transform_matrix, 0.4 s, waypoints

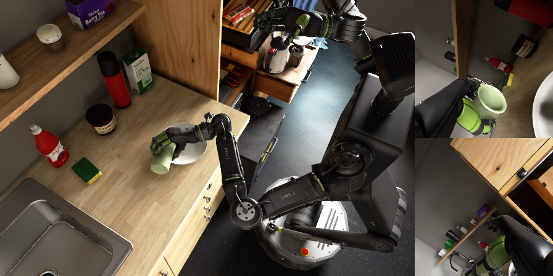R 383 100 510, 41 91 -4, 91 -41 5, 96, tips 15 -12 123, 21 106 124, 4 106 125, -13 107 122, -28 104 102. L 586 396 127, 27 67 -69, -77 -27 -57, 59, tips 15 -10 124, 21 -84 125, 4 -84 125, -13 -82 122, -28 -81 109. Camera 194 767 990, 28 -48 -83, -86 -50 0
right matrix: -0.026 0.910 0.414 0.383 0.056 -0.412 0.910 0.100 0.998 0.047 -0.040 0.510; gripper: 0.096; thumb: 0.015 -0.012 0.123; index: 0.021 0.106 0.124; middle: 0.004 0.106 0.125; ring: -0.013 0.107 0.122; little: -0.028 0.104 0.102
left matrix: 0.574 -0.772 0.273 0.586 -0.689 -0.275 0.671 0.396 -0.443 -0.573 -0.690 0.127; gripper: 0.059; thumb: 0.015 -0.010 0.124; index: 0.021 -0.084 0.125; middle: 0.004 -0.084 0.125; ring: -0.013 -0.082 0.122; little: -0.028 -0.081 0.109

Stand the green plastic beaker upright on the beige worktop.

right matrix: -0.027 0.910 0.414 0.383 0.055 -0.412 0.909 0.100 0.998 0.047 -0.039 0.510
left matrix: 0.767 -0.491 0.412 0.568 -0.641 -0.558 0.527 0.448 -0.029 -0.669 -0.743 0.138; gripper: 0.044; thumb: 0.015 -0.025 0.123; index: 0.021 -0.077 0.125; middle: 0.004 -0.078 0.125; ring: -0.012 -0.081 0.122
